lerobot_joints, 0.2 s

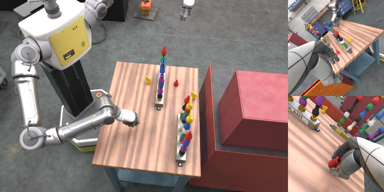R joints 49 46 -50 107 -128 64 -154, 577 -73 77, 1 0 -100, 80 60 0, 24, tips 15 29 134, 26 70 135, 7 69 135, -11 44 64. L joints 1 110 -6 80 147 -83 -82, 438 639 297, 0 0 -100, -37 93 0, 42, tips 14 -21 134, 26 -80 135, 6 -80 135, -11 -43 71. Torso joints 741. Base. Camera 987 -465 1196, -34 43 -83, 78 62 0
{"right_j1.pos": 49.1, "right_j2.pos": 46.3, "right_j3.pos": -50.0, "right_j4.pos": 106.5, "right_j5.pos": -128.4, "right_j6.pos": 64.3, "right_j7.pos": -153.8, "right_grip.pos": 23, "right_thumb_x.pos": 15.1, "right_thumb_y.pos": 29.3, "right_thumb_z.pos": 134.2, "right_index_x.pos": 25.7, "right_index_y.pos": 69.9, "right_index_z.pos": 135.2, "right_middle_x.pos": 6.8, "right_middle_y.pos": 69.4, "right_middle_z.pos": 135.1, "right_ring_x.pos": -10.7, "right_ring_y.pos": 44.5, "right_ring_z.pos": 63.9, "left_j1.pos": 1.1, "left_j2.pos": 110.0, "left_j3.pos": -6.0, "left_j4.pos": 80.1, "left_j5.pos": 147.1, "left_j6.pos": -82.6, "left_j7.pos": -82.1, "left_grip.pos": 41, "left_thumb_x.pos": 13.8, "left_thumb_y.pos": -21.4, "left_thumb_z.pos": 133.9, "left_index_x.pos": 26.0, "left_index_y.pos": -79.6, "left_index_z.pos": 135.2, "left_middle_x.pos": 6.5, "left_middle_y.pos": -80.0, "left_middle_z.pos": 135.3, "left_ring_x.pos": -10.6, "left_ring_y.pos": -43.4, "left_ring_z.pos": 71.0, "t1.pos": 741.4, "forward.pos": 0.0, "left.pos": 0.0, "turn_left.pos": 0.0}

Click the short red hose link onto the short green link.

{"right_j1.pos": 53.8, "right_j2.pos": 46.9, "right_j3.pos": -47.8, "right_j4.pos": 108.7, "right_j5.pos": -124.2, "right_j6.pos": 69.7, "right_j7.pos": -152.1, "right_grip.pos": 9, "right_thumb_x.pos": 16.1, "right_thumb_y.pos": 42.3, "right_thumb_z.pos": 131.2, "right_index_x.pos": 24.7, "right_index_y.pos": 63.0, "right_index_z.pos": 134.3, "right_middle_x.pos": 6.8, "right_middle_y.pos": 63.4, "right_middle_z.pos": 133.1, "right_ring_x.pos": -10.7, "right_ring_y.pos": 44.8, "right_ring_z.pos": 61.7, "left_j1.pos": 1.2, "left_j2.pos": 109.9, "left_j3.pos": -6.0, "left_j4.pos": 80.0, "left_j5.pos": 146.9, "left_j6.pos": -82.6, "left_j7.pos": -82.1, "left_grip.pos": 41, "left_thumb_x.pos": 14.0, "left_thumb_y.pos": -20.8, "left_thumb_z.pos": 133.9, "left_index_x.pos": 26.0, "left_index_y.pos": -79.6, "left_index_z.pos": 135.2, "left_middle_x.pos": 6.4, "left_middle_y.pos": -80.0, "left_middle_z.pos": 135.3, "left_ring_x.pos": -10.6, "left_ring_y.pos": -43.2, "left_ring_z.pos": 71.1, "t1.pos": 741.4, "forward.pos": 0.1, "left.pos": -0.2, "turn_left.pos": 0.0}
